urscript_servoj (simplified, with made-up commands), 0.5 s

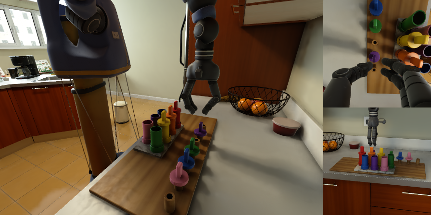R joints -43 131 14 109 -47 16 -25, 674 -534 152, -1 -1 -100, -95 32 1, 21, tips 0 -22 176, 15 21 178, -15 21 178. Torso joints 844. Base. Camera 617 -1074 365, -15 92 -37, 99 15 -2
servoj([-0.7557, 2.2929, 0.2391, 1.9055, -0.8178, 0.2751, -0.4325])
rq_move(220)
set_thumb([0.000, -0.022, 0.176])
set_index([0.015, 0.021, 0.178])
set_middle([-0.015, 0.021, 0.178])
set_torso([0.844])
set_base([0.000, 0.000, 0.0000])

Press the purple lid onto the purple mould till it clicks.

servoj([-0.8211, 2.3010, 0.2509, 1.8666, -0.7760, 0.2556, -0.4540])
set_index([0.015, 0.020, 0.178])
set_base([0.000, 0.000, 0.0002])
